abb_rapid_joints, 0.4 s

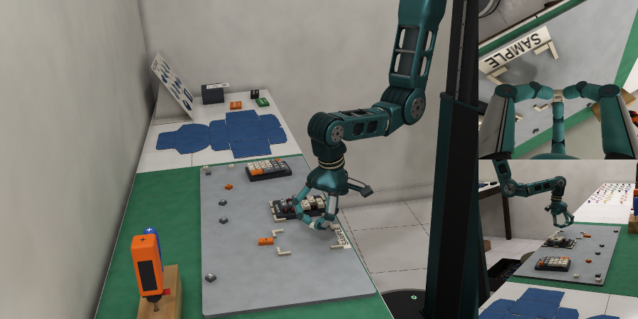R joints -21 6 94 -4 -113 -7, 431 126 59, 42 16 -89, 79 42 45, 17, tips 0 -17 136, 15 9 137, -13 8 136. Torso joints 791. Base. Camera 787 1029 663, -19 -90 -39, -96 25 -9
MoveAbsJ [-20.8,5.5,94.2,-4.2,-112.8,-6.8], vmax, fine, tool0;
g_MoveTo 16.7;
Set_thumb [0.0,-17.1,136.5];
Set_index [14.9,8.6,137.1];
Set_middle [-13.4,7.8,136.0];
Set_torso [791.5];
Set_base [0.0,0.0,0.0];

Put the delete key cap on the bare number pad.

MoveAbsJ [-9.9,1.0,100.3,18.0,-112.4,32.4], vmax, fine, tool0;
g_MoveTo 2.2;
Set_thumb [0.0,-11.1,132.7];
Set_index [7.5,3.2,131.4];
Set_middle [-8.4,3.8,132.1];
